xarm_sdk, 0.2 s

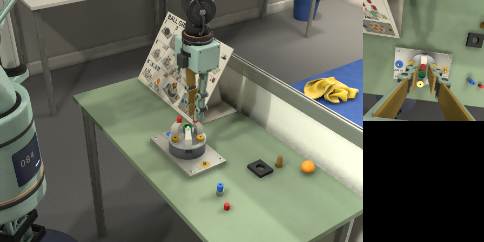R 563 290 912, 1 1 -100, 77 -64 0, 25. Base. Camera 865 -923 1693, -23 80 -55, 96 28 1
arm.set_servo_cartesian([563.5, 289.8, 912.2, 180.0, -0.4, 50.0])
arm.set_gripper_position(121)
base.move(0.0, 0.0, 0.0)

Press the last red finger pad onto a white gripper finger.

arm.set_servo_cartesian([575.5, 271.9, 931.9, 180.1, -0.2, 50.8])
arm.set_gripper_position(145)
